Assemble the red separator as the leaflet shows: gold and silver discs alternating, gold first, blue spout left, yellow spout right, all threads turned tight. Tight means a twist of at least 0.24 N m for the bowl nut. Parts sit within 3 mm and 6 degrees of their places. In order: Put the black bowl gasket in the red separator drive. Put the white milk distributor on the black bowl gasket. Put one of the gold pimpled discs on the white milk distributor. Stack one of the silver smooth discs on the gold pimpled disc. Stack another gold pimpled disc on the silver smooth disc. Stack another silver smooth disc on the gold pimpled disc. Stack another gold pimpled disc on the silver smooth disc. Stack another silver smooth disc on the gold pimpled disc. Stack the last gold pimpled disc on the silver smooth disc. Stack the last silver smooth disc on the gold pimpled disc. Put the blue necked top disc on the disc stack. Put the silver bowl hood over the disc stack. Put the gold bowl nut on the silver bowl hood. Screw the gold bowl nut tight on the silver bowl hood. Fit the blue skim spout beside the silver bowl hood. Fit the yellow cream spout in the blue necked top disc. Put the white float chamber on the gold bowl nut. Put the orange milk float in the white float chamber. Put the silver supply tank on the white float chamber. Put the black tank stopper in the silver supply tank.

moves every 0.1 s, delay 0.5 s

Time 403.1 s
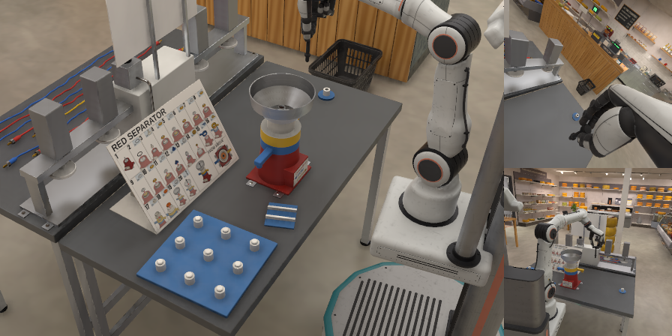C541 R543732676501600501513499599016t522544677i534580678m508584678r486561579l469559572e622685579

R479496451499491500500
R479502451499490500500
R482512457498491500500
R487522469498494500500
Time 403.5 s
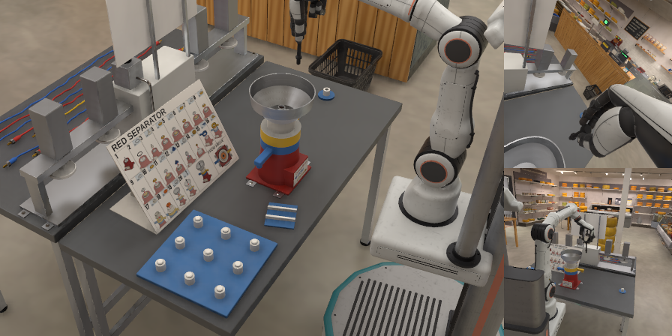C541 R535723656500600502500498600016t522544677i534580678m508584678r486561579l469559572e626684575

R492529482498496501500
R497530493
R500523499
R501511500
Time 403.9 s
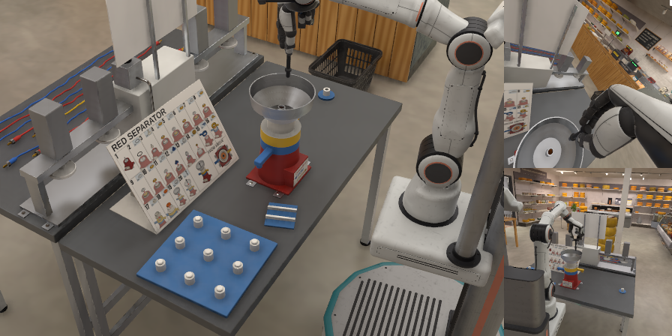C541 R526722635501600502486498599016t521544676i534580678m508584678r486561579l469559572e630684573

R501502500500500500500
Rt499506499i500497499
hold
hold
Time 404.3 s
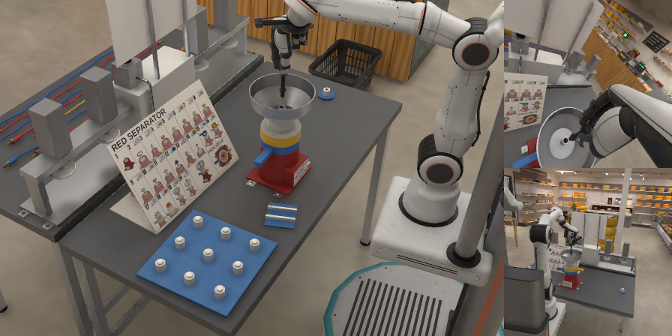C541 R523734628500600500481500598016t521544676i534580678m508584678r486561579l469559572e632684572

Ri499498499r499500500
hold
hold
hold
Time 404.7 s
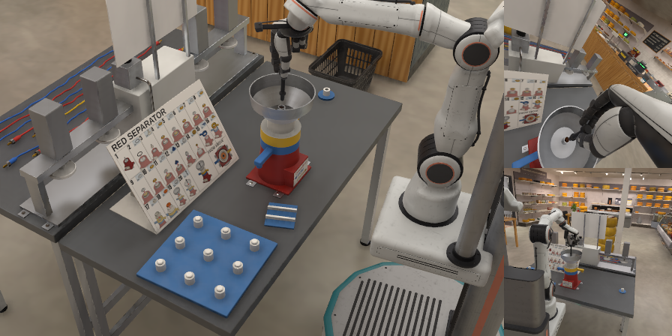C541 R523736628500600500481500598017t521544676i534580678m508584678r486561579l469559572e633684572

hold
R501500502
hold
hold
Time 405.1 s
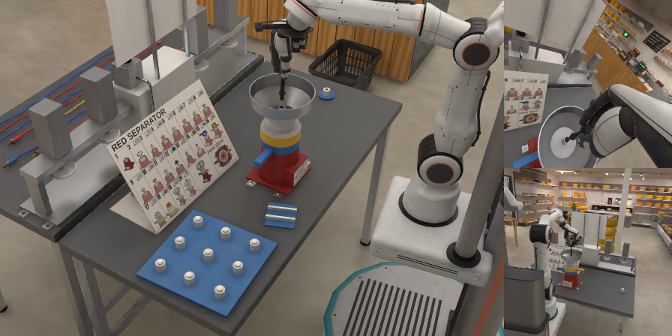C541 R523736628500600500481500598017t521544677i534580678m508584678r485561580l469559573e633684572

hold
R501510500
R500518500
R500514501
Rt501508498
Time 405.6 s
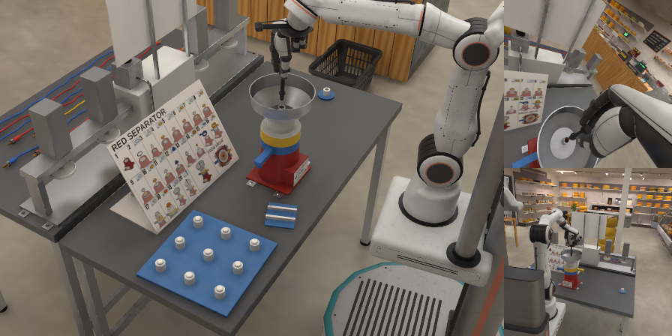C541 R523736628500600500481500598017t521544677i534580678m508584678r485561580l469559573e633684572

Rt501507499
hold
R501500500
R501502500
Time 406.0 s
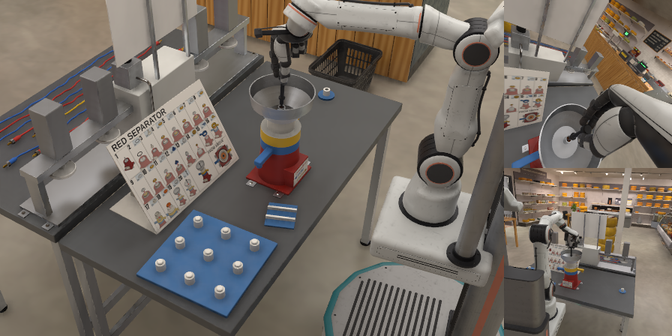C541 R523741628500600500481500598017t521544677i534580678m508584678r485561580l469559573e633684572

R501503500
R501504500
R501504500
R501504500
